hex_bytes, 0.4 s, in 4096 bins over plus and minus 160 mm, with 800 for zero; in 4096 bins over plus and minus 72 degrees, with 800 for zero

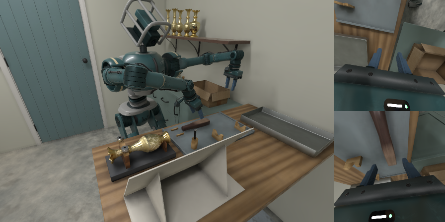R 187 441 812, 40 89 21, -46 0 89, 70. L 431 343 1010, 0 100 1, -46 -1 89, 42. Base. Camera 1379, 1 46 89, 100 -2 0

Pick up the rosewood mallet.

9298119E67F98007F57457FA7F78008028045E09F2800800800
